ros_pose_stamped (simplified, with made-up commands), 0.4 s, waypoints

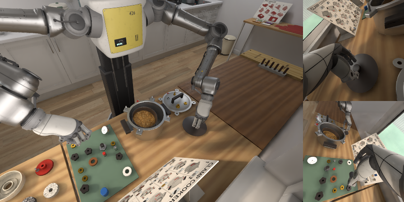R 470 -435 233, 0 0 -100, 58 82 0, 19, tips 16 26 122, 17 76 123, 7 47 80, -11 43 71. L 619 129 43, 0 0 -100, -53 85 0, 33, tips 15 -27 133, 25 -78 135, 7 -75 134, -11 -46 60. Base. Camera 839 -387 703, -55 44 -71, 61 79 2
right_pose: {position: {x: 0.4703, y: -0.4349, z: 0.2334}, orientation: {x: 0.304, y: 0.953, z: -0.001, w: 0.001}}
right_gripper: {position: 0.0190}
right_thumb: {thumb_x: 0.0157, thumb_y: 0.0263, thumb_z: 0.1219}
right_index: {index_x: 0.0174, index_y: 0.0759, index_z: 0.1232}
right_middle: {middle_x: 0.0067, middle_y: 0.0470, middle_z: 0.0802}
right_ring: {ring_x: -0.0110, ring_y: 0.0434, ring_z: 0.0712}
left_pose: {position: {x: 0.6186, y: 0.1285, z: 0.0426}, orientation: {x: -0.276, y: 0.961, z: 0.000, w: 0.001}}
left_gripper: {position: 0.0330}
left_thumb: {thumb_x: 0.0148, thumb_y: -0.0273, thumb_z: 0.1331}
left_index: {index_x: 0.0252, index_y: -0.0781, index_z: 0.1350}
left_middle: {middle_x: 0.0067, middle_y: -0.0748, middle_z: 0.1343}
left_ring: {ring_x: -0.0109, ring_y: -0.0465, ring_z: 0.0600}
base: {forward: 0.0000, left: 0.0000, turn_left: 0.000}

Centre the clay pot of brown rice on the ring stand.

right_pose: {position: {x: 0.4698, y: -0.4349, z: 0.2336}, orientation: {x: 0.304, y: 0.953, z: -0.001, w: 0.001}}
right_gripper: {position: 0.0192}
right_thumb: {thumb_x: 0.0154, thumb_y: 0.0261, thumb_z: 0.1220}
right_index: {index_x: 0.0174, index_y: 0.0760, index_z: 0.1232}
right_middle: {middle_x: 0.0067, middle_y: 0.0471, middle_z: 0.0799}
right_ring: {ring_x: -0.0111, ring_y: 0.0433, ring_z: 0.0716}
left_pose: {position: {x: 0.6187, y: 0.1284, z: 0.0440}, orientation: {x: -0.277, y: 0.961, z: 0.001, w: 0.000}}
left_gripper: {position: 0.0353}
left_thumb: {thumb_x: 0.0147, thumb_y: -0.0253, thumb_z: 0.1339}
left_index: {index_x: 0.0252, index_y: -0.0775, index_z: 0.1352}
left_middle: {middle_x: 0.0067, middle_y: -0.0762, middle_z: 0.1353}
left_ring: {ring_x: -0.0108, ring_y: -0.0438, ring_z: 0.0703}
